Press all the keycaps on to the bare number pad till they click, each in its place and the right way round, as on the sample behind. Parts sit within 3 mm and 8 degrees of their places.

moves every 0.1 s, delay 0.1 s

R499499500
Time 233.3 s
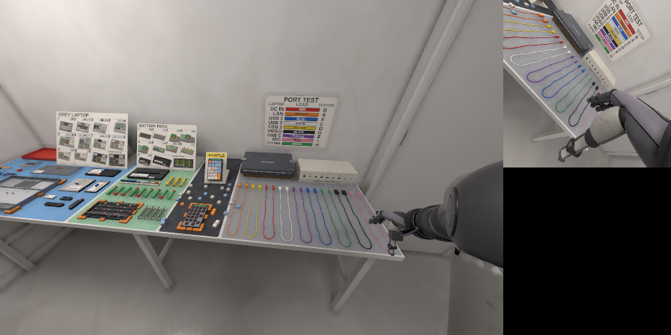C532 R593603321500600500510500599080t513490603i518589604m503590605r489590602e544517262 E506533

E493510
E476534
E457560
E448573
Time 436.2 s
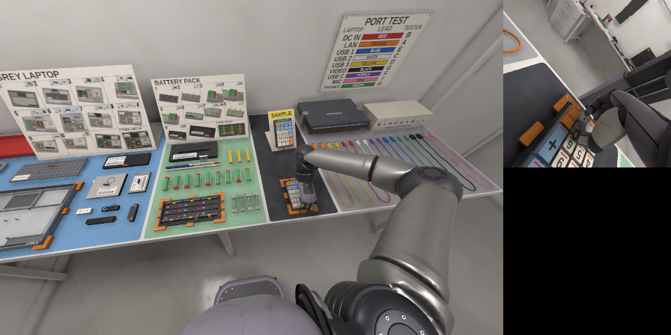C552 R550643318500600500514500401007t515524591i515550592m506537556r491535549e585568290 E492552

R495492504512500501500t500496500i500505500
R492494509512500502500i499507500m500500502r500499502
R492497509508500501500t499500499i499505500m500499504r500499504
Rm500499504r500499504
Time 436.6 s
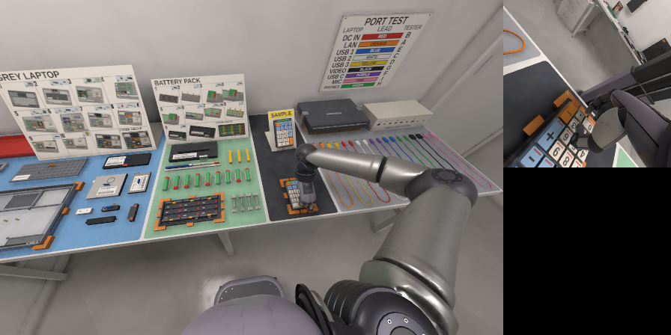C552 R548641320498599514514514402014t515520591i515556592m506537557r491535550e588566288 E492552

Rm500500504r500500504
hold
hold
R502499504
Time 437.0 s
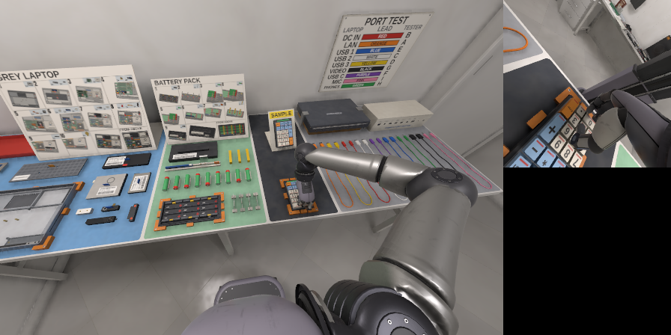C552 R547641321498599515514516402014t515521591i514558592m506537562r491534555e588566288 E492552

R503500507
R503502506
R501503503
R500504500
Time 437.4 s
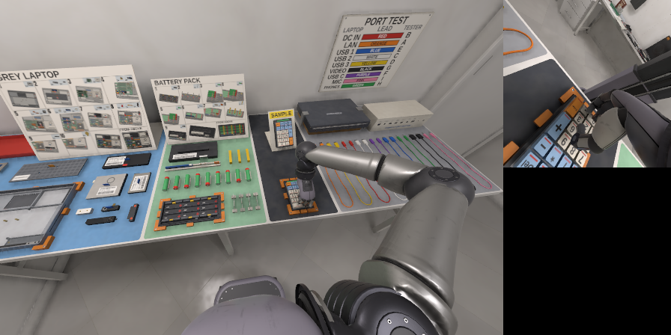C552 R549641323498599515514515402014t515521591i514558592m506537562r491534555e587566288 E492552

R499505499
R499506499
R499507500
R499509501
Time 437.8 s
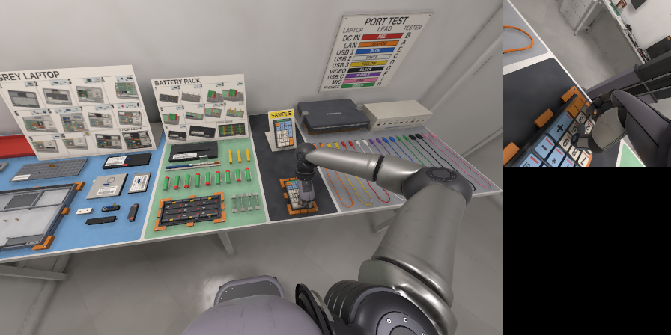C552 R549643323498599515514515402013t515521591i514557590m506537562r491534555e587566289 E492552

R499510501
R499510501
Ri499503504
R500508502i499504505
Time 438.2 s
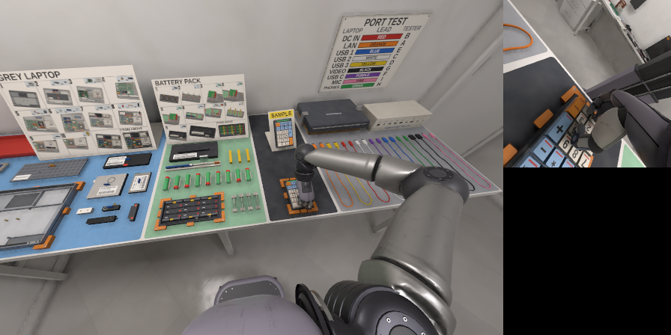C552 R549644323498599515514515402012t515521591i515555588m506537562r491534555e587567290 E492552

Ri499505506
Ri498506507
R500507503t499495500i498512507
R500499503499500501500t498490501i497521506
R500491503496500500500i497523505e499500501
R499486501491500499500t499494500i497523503e494501506
